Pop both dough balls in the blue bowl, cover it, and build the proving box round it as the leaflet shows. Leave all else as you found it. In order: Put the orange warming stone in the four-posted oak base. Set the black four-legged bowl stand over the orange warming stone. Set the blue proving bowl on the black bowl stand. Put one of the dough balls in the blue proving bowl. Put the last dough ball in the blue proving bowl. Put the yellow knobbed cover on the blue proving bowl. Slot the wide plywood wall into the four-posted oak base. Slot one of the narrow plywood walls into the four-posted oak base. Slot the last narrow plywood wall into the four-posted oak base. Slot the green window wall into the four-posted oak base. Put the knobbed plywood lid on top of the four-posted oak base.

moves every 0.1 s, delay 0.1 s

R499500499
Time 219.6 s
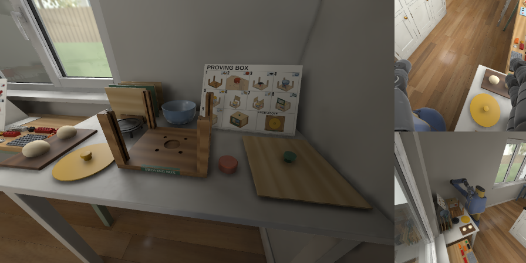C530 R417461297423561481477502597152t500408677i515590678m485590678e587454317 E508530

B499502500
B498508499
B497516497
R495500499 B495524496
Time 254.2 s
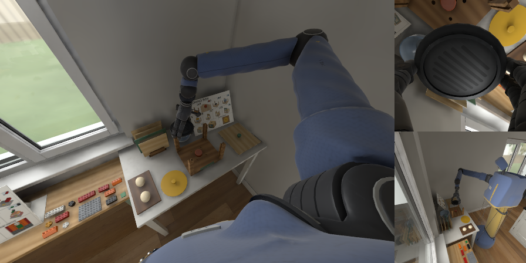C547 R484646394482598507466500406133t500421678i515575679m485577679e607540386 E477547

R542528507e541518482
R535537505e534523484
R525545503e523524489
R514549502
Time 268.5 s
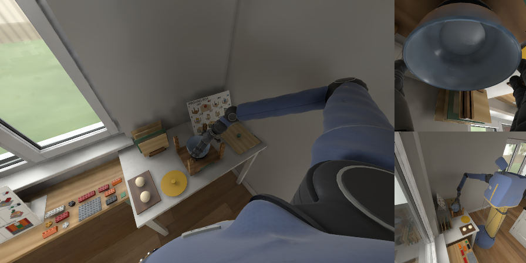C547 R504690399453587516467500406152t500401673i515599673m485598673e641569365 E477547

R499475499i500508495m500506496
R499485499i500503499
hold
hold
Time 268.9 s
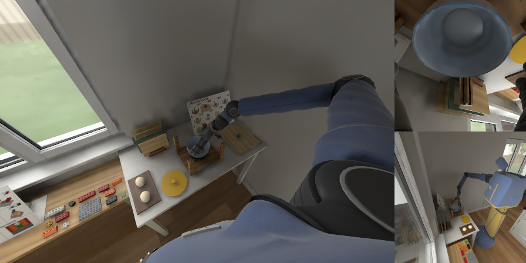C547 R504684399453587516467500406152t500393667i515606669m485604669e642566364 E477547

Rt500501500
R499496498t500505504i500494504m500498502
R499487498t500512508i500486508m500490507
R499475497t500512508i500487508m500489507
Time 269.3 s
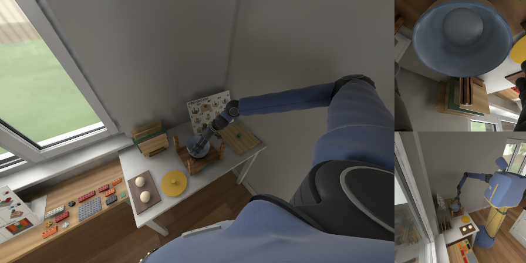C547 R504682399453587516467500406152t500398671i515600673m485602671e643566364 E477547

R495463494500499499500t500513506i500488506m500488507e504485499
R489458488500498499500t500511503i500489503m500489504e499481503
R477470478i500489501m500490502
R467488468500498499500i500489500m500488501
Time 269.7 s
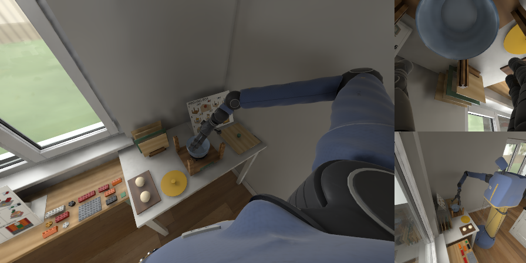C547 R499668394453587516468500405149t500413677i515583679m485586678e641560366 E477547

R461501463499498499500t500502499i500490499m500488500
R460507462499498499500t500508499i500490499m500489499
R461511462t500510500i500489500m500489500e463510524
R463512461500498499500t500510500i500488500m500489500
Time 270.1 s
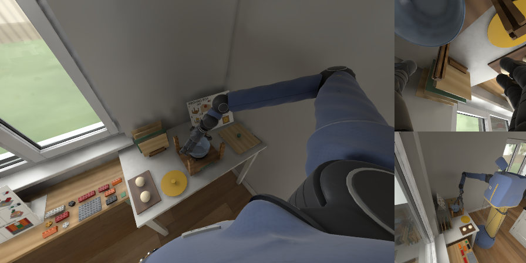C547 R481671376454588514471500404124t500423677i515568678m485570678e626564376 E477547

R463512462t500509500i500488500m500488500
R462513462500498500500t500508500i500488500m500488500
R462513462500498500500t500508500i500488500m500488500e454516519
R462514462499498499500t500509500i500495500m500489500
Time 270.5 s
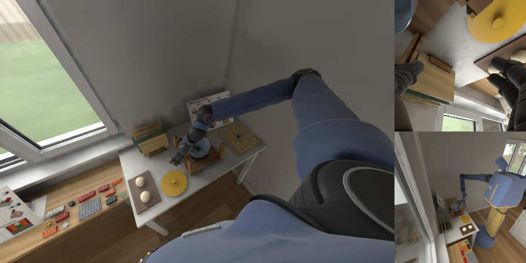C547 R465677361454588513474500404098t500433677i515553678m485555678e606571386 E477547

R462513463500498499500t500510500i500495500m500495500
R462514462500498499500t500510500i500496500m500496500e448519514
R463514462500498499500t500510500e447518512
R463514462500498500500t500501500m500497500e446519507
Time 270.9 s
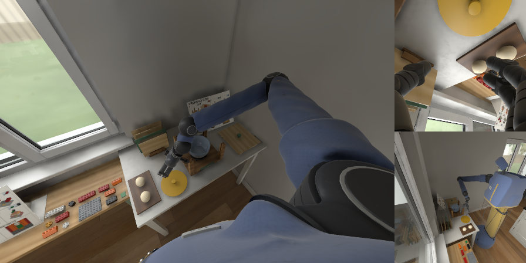C547 R449684345455589511476500403082t500445677i515549678m485550678e581578393 E477547

R463514462500498500500t500511499i500489499m500489499e446520504
R463514463500498499500t500501500i500499500m500499500e445521502
R462515463t500513498i500493499m500493499e443520500
R463516463499499500500t500499500i500505500m500505500e446520495
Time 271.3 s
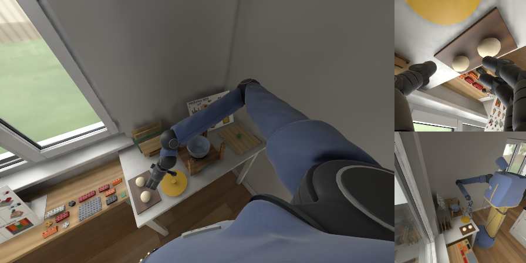C547 R434691330456589510479500402067t500454676i515543677m485543678e555587394 E477547

R466518466500499500500
R471521469
R481522479
R491519490
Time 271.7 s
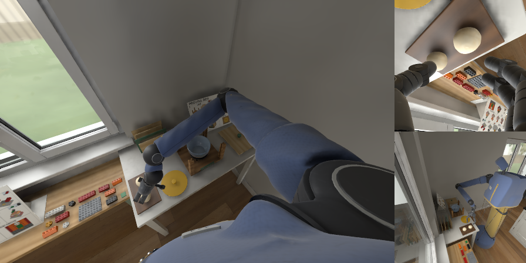C547 R424699320456589510480500402076t500450677i515548678m485548678e537597390 E477547

R498511497
hold
hold
hold
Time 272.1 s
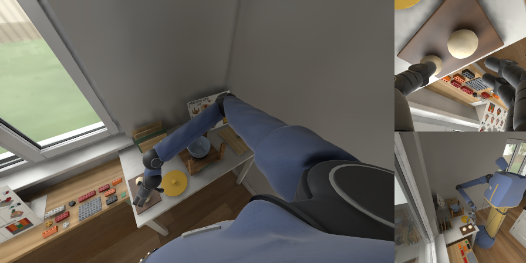C547 R423702319456589510480500402077t500449677i515549678m485549678e537600389 E477547

hold
hold
R499509498
R499519498e506511497
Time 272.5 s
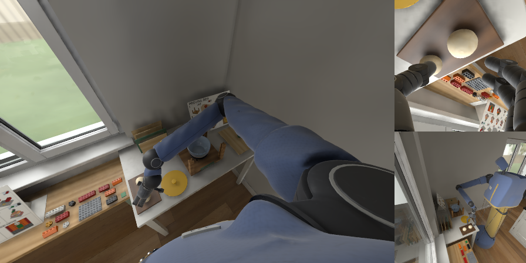C547 R423704319456589510480500402077t500449677i515549678m485549678e537601389 E477547

R500525499
R500526499500500500500
R500524498
R499520499
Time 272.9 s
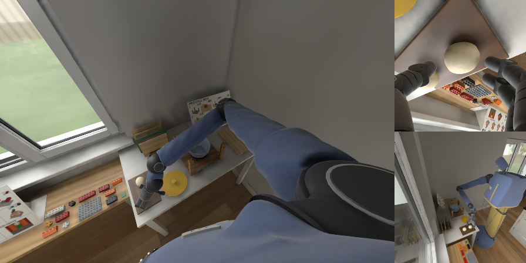C547 R423715319456589509480500402077t500449677i515549678m485549678e539608386 E477547

R499511499
hold
R500500499500500500500i500501501
hold
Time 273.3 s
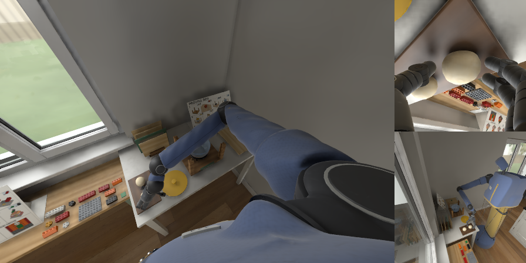C547 R423718319456589509480500402077t500449677i515548677m485549678e540610385 E477547

Rt500504500i500496501m500496500
Rt500512500i500488500m500488500
Rt500512500i500488500
Rt500512500i500488500m500488500
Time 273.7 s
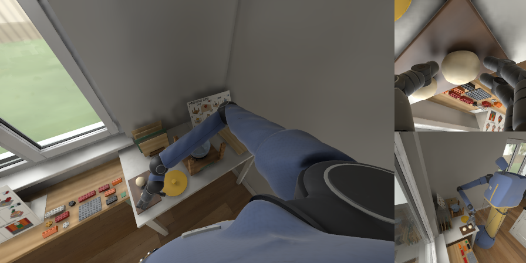C547 R423718319456589508480499402060t500459677i515542678m485540678e541610386 E477547

Rt500512500i500488500m500488500
Rt500512500i500488500m500488500
Rt500513500i500488500m500488500
Rt500500499i500487500m500495500
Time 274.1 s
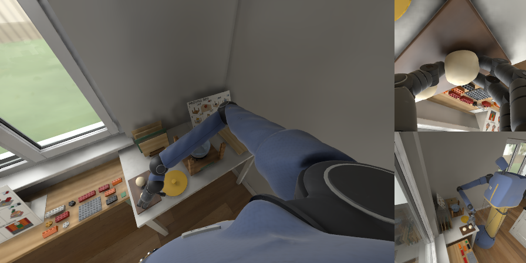C547 R423718319456589508480499402040t500469678i515534679m485529679e541609386 E477547

Ri500487499m500494499
Rt500506499i500497499m500497499
R500499500t500511499m500497499
R500489501501499500500i500499499m500497499e499490504
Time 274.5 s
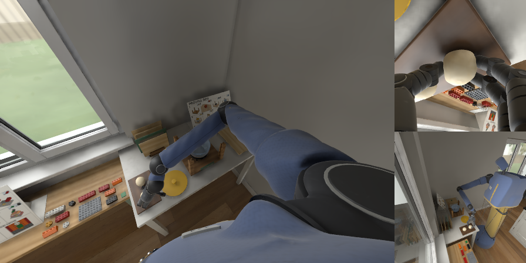C547 R423718319456589508480499402037t500470677i515532679m485527678e541609386 E477547

R502477502501497500500e501481508
R512469511501495500500e517472512
R523466520500493500500
R530468529500491500500
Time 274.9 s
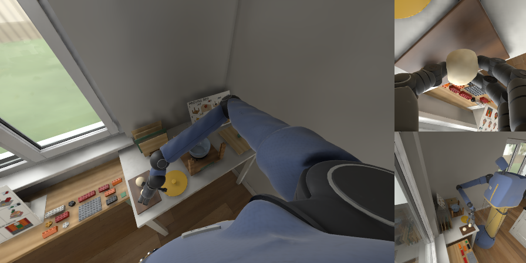C547 R429707324455589506486500401035t500472677i515532679m485527678e548599390 E477547

R534471533500489500500
R534473534500488500500e558463507
R534474533500487499500e556463504
R534475534500487499500e556464500
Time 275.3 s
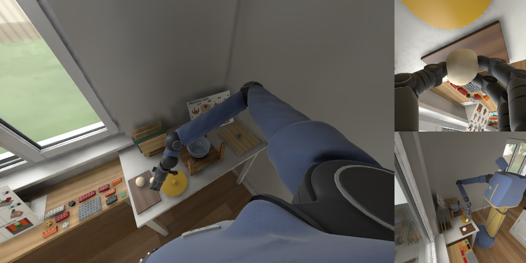C547 R443695338455589498504500400034t500473677i515532679m485527678e571583393 E477547

R534476533500487500500i500496499m500496499e556466496
R534476534500486500500
R534475534500486500500
R535475534500486499500
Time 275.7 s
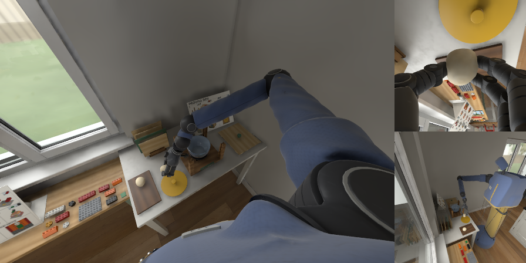C547 R460684355456589488526500404033t500473677i515531678m485526678e593570391 E477547

R535476534500485499500
R533476534500486500500e534472489
R534476535500486500500
R534476534500486499500
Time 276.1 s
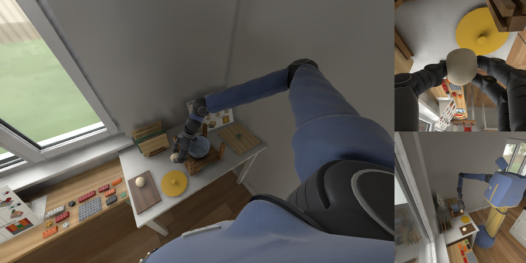C547 R473675368459589480544500410032t500473677i515531678m485525678e609558386 E477547

R535476534500486499500
R534477534500487499500
R535478535500488499500t500504499e517480492
R535481535500488499500e513480494
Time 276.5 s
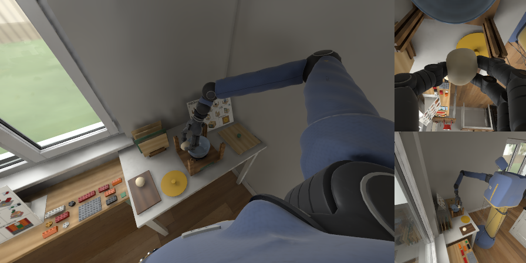C547 R488666383463589472560500420032t500474677i515531678m485525678e618550382 E477547

R535487535500489499500e508484495
R531504531501489499500
R526522525501490499500
R515538515500493499500
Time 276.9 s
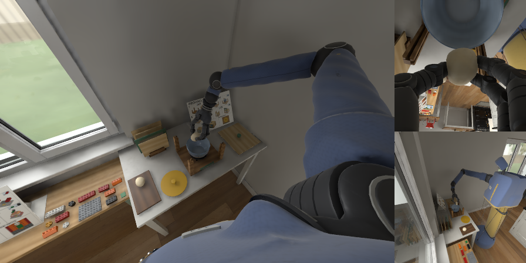C547 R502667397468589467572500431031t500474677i515531678m485525678e620546381 E477547

R505545506
R500539500501499499500
R500527498
R500512497e496505503
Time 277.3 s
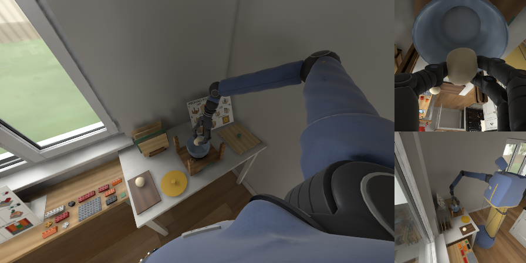C547 R503683398470589466575500434031t500474677i515531678m485525678e616554382 E477547

hold
R499498499
hold
R499501498
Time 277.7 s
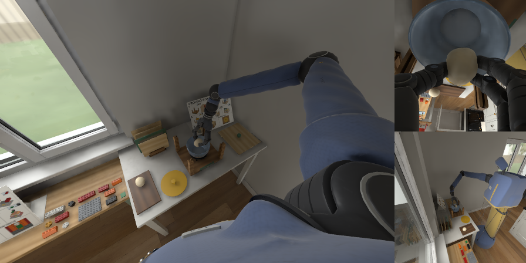C547 R503684398470589466575500433031t500475677i515531678m485525678e615554383 E477547

R496509496
R493518493
R492526491
R492531491
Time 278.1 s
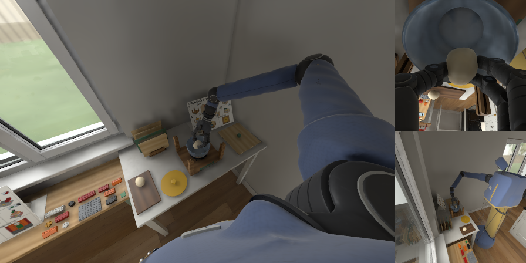C547 R501692396470589466575500434031t500475677i515530678m485525678e612558384 E477547

R492531491t500503499m500497500
R493528492e488516504
R496520494
R497512495i500497499
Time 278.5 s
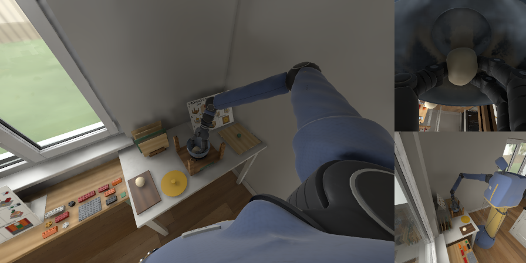C547 R499705393470589466575500434030t500475677i515530678m485524678e608565386 E477547

R498505496t500503499
hold
Rt500503499
hold
Ri500498500
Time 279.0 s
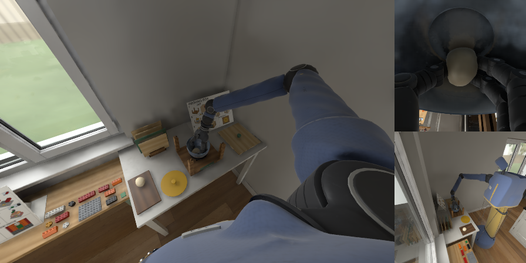C547 R498706393470589466575500433029t500476676i515530678m485524678e607566386 E477547

Rt500499499i500499500m500501499
Rt500492500i500503500m500507500
R499498499t500488500i500506500m500511500
R500495499t500489500i500506500m500510500
R502486501t500494500
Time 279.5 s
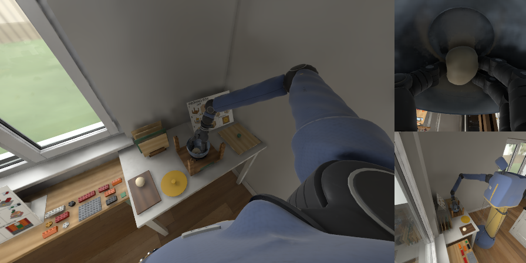C547 R498706393470589466575500433047t500465676i515535678m485533678e607566386 E477547

R505474504
R507461507
R508452509e513475496
R502451504499503500500e513477495
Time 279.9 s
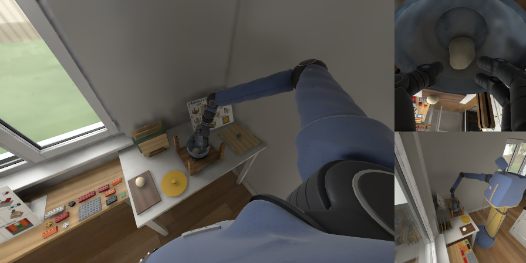C547 R501691396470589467574501433051t500463676i515536678m485536678e613557384 E477547

R491455496499507500500e512484495
R474474484499511500500e503498499
R459493475500514500500e493509503
R451504471500517500500e487517506
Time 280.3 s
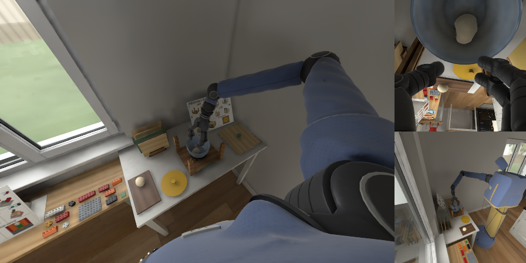C547 R491679391465589471563500423051t500463676i515536678m485536678e614555384 E477547

R451506470500519500500e484519507
R453507469500521501500e484521506
R452507469500522501500e481521507
R452509469500522501500e474522509
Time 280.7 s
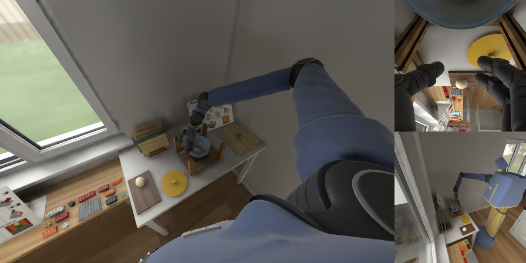C547 R471683379458589483538500407051t500463676i515536678m485536678e606562387 E477547

R452508469500522501500e469521510
R452508468500523501500
R451509469500523501500
R451509469500523500500e449524511
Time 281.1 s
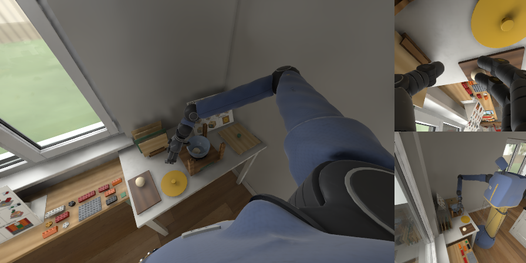C547 R451687367455589497505500400051t500463676i515536678m485536678e589572392 E477547

R451509469500522500500e440521510
R452508469501520500500e436521507
R452509468501519500500e431523503
R452509469501518500500e428521500
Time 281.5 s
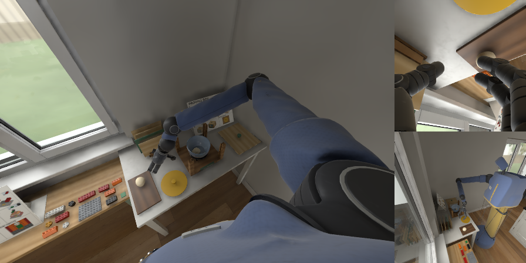C547 R428691353456589513472500404051t500463676i515536678m485536678e561581395 E477547

R452510470500517500500e427521495
R455513472500513500500e433520491
R459516474501509500500e442521488
R474519483501505500500e466519490
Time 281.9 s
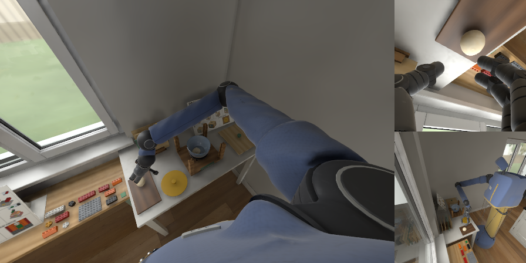C547 R410698343459589520456500410051t500463676i515536678m485536678e532590391 E477547

R488518492e488516493
R497512497e500510497
Re502504499
hold
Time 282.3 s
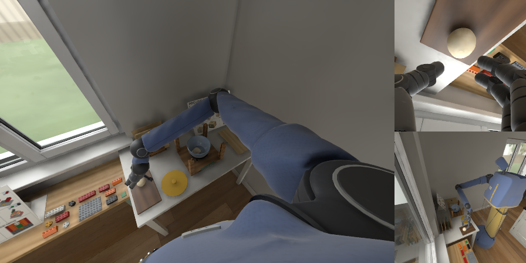C547 R409702342459589521455500411051t500463676i515536678m485536678e528594389 E477547

hold
R499509498t500495500i500504500m500505500
R500519498t500487500i500513500m500513500
R501525499i500512500
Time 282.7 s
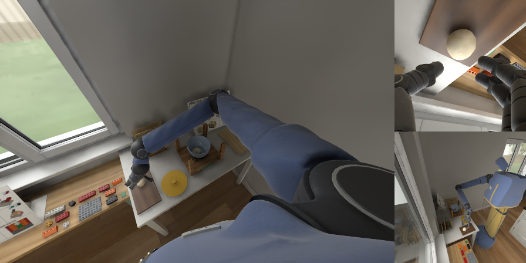C547 R409708342459589521455500411067t500454676i515544678m485544678e528597389 E477547

R501525499e505513496
R501524498500499500500
R500519498
R500511498
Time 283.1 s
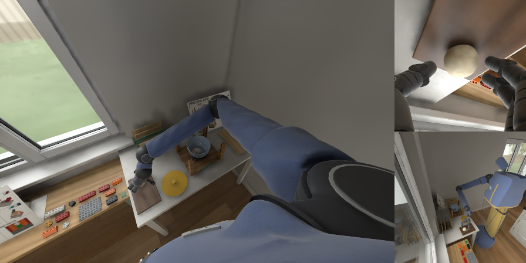C547 R409717342459589520456500410076t500450676i515549678m485549678e529602387 E477547

hold
hold
hold
R500499499t500508500i500492500m500492500
Rt500512500i500488500m500488500
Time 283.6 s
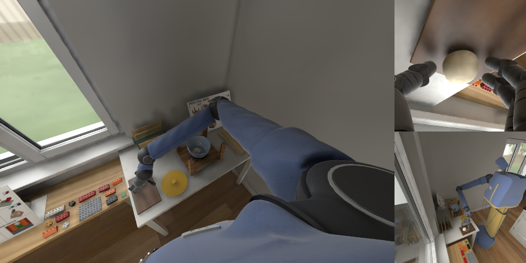C547 R409718342459589520456500410076t500450676i515549678m485548678e530603386 E477547

Rt500512500i500488500m500488500
Rt500512500i500488500m500488500
Rt500512500i500488500m500488500
Rt500512500i500488500m500488500
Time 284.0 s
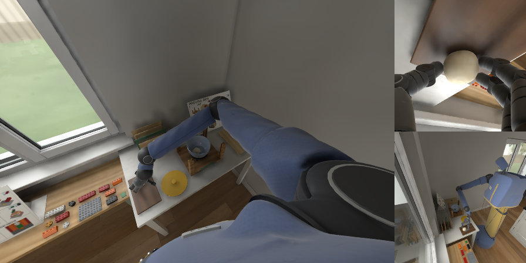C547 R409718342459589520456500410047t500465677i515535678m485534678e530603386 E477547

Rt500508500i500492500m500493500
Rt500504499i500496499m500497499
R500493499500501500500t500505499i500495499m500496499
R500481499500502500500
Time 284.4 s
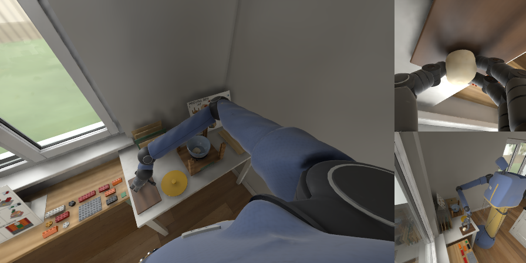C547 R409718342459589520455500410037t500469677i515530679m485528678e530603387 E477547

R504468501500503500500e500483506
R511459506500506500500e504476509
R523461513500508499500e515476511
R535469520500510499500e528479511
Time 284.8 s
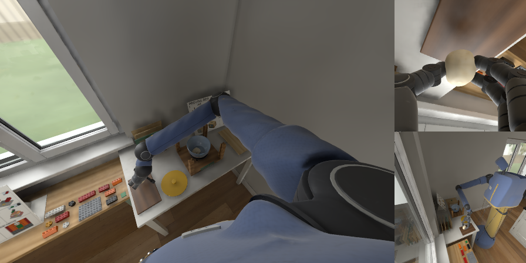C547 R415702345461589523448499414035t500471677i515529679m485527678e533594390 E477547

R542478525500511499500e536483509
R545482527501511500500e542484508
R545485526501512500500t500504498m500497499e541486506
R546487527500513499500e542486505
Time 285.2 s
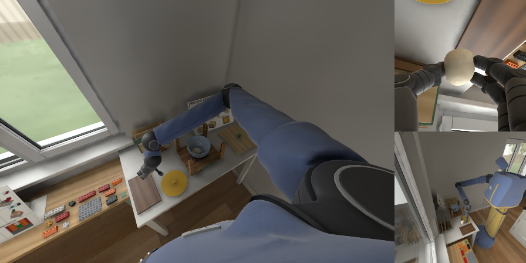C547 R431695355464589529437499422034t500471677i515528679m485527678e549587394 E477547

R545487527500513499500t500504499e541485503
R545487527500513499500e541484502
R545487526500513499500e541485500
R546487527500513499500e541486497
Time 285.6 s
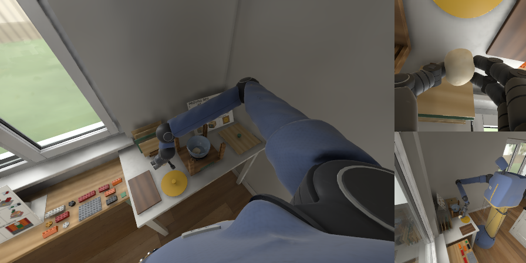C547 R450690367470589534423499436033t500472677i515528679m485526678e566581395 E477547

R546487527500513499500e543484497
R545488527500513499500e544485496
R544487526501512499500e545487494
R545487526501511499500e547486492
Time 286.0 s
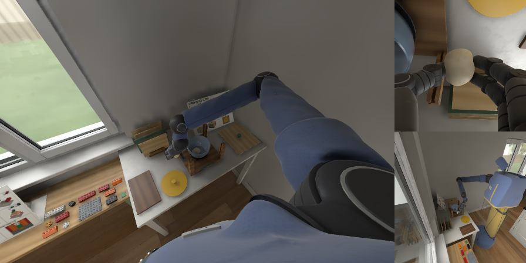C547 R470685379478589539413499451032t500472677i515528679m485526678e584575393 E477547

R545488527500510500500e550486487
R545489527500510500500i500497499e549487485
R545490527501508499500e549490483
R544494526501506499500e551493480
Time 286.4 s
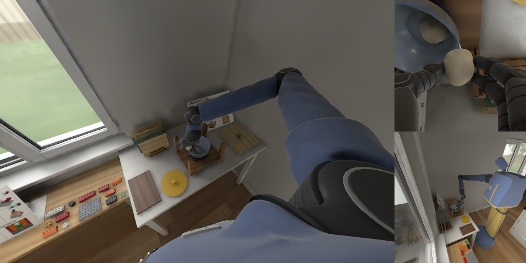C547 R490680391483589542406499465032t500472677i515527678m485526678e604569387 E477547

R535501520e544498480
R520511511500502500500e527505486
R507513504e512507493
R501506500
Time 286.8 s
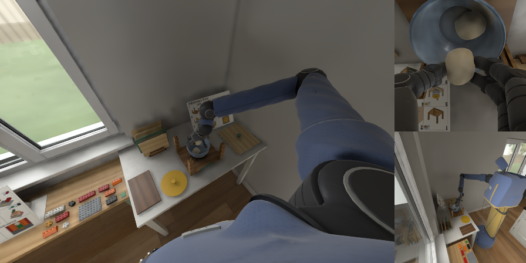C547 R502684400486589543405500469031t500473677i515527678m485526678e615570382 E477547

hold
R499498498
hold
hold
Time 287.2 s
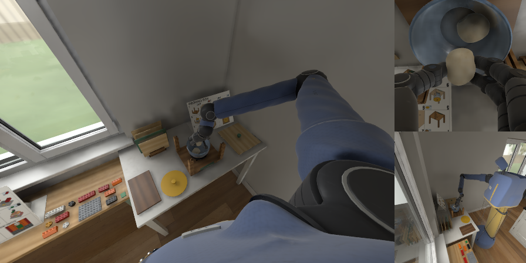C547 R503684399486589543405500469031t500473677i515527678m485526678e616570381 E477547

R498508501500499500500
R496519505
R496528507
R496530508
